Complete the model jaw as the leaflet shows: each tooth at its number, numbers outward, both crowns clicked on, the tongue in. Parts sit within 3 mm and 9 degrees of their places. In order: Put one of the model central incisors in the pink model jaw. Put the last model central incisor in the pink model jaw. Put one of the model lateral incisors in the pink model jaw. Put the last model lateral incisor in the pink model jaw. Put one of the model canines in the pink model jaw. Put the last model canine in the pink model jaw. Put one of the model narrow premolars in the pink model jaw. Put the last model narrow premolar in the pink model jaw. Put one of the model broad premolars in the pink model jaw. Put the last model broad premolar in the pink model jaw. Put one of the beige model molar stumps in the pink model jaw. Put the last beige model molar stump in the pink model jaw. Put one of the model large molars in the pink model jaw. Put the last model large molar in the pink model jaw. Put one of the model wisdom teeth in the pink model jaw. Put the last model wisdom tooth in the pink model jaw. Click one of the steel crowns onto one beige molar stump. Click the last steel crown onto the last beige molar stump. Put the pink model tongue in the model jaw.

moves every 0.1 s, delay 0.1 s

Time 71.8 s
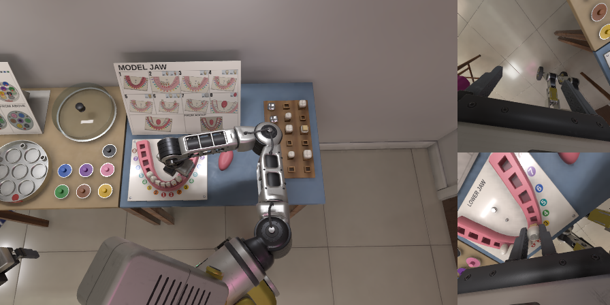C572 R456784325500600500585500447021e526740336 L351745247500600500580500560110e375686179

R500519500
R500518500
R500517500
R500515500
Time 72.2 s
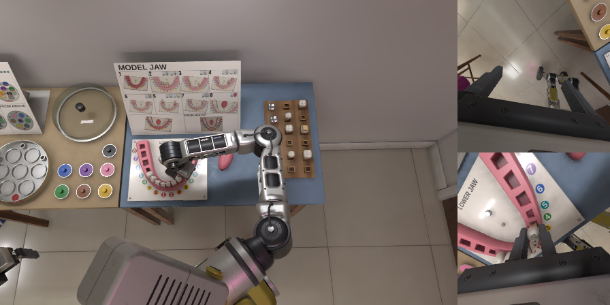C572 R456792325500600500585500447021e527744335 L351745247500600500580500560110e375686179

R500512500
R500511500
hold
R500502500
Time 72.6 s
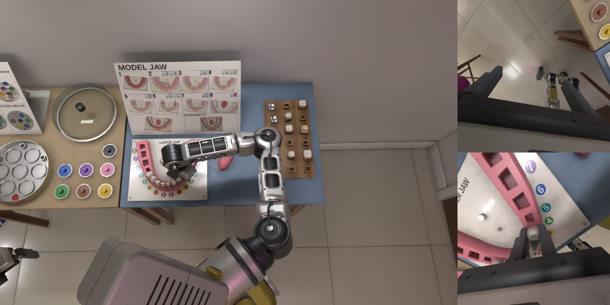C572 R456797325500600500585500447021e527746335 L351745247500600500580500560110e375686179

hold
hold
R500500500
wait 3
R500500500500500500510
R500500500500500500508
hold
hold
